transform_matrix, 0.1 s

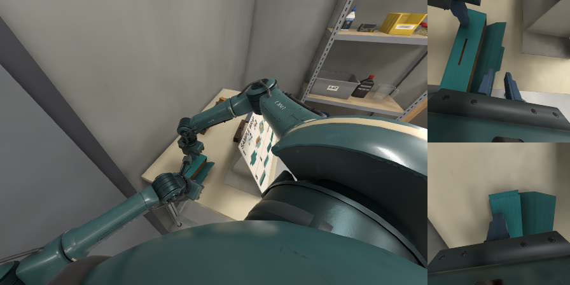R 501 -289 52, 5 -10 -99, -94 -35 -1, 0. L 354 -200 83, 19 -54 -82, -95 -31 -1, 26. Base. Head -42 44. Camera 89 -54 604, 54 -48 -69, -67 -74 0
right matrix: 0.344 -0.938 0.047 0.501 -0.933 -0.347 -0.098 -0.289 0.108 -0.010 -0.994 0.052; gripper: 0.000
left matrix: 0.246 -0.951 0.186 0.354 -0.784 -0.308 -0.540 -0.200 0.571 -0.013 -0.821 0.083; gripper: 0.026
base: 0.000 0.000 0.000
head: -0.731 0.769

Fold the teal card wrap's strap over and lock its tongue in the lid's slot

right matrix: 0.346 -0.938 0.037 0.498 -0.932 -0.348 -0.102 -0.292 0.109 0.001 -0.994 0.043
left matrix: 0.239 -0.954 0.182 0.357 -0.786 -0.300 -0.541 -0.212 0.571 -0.014 -0.821 0.075
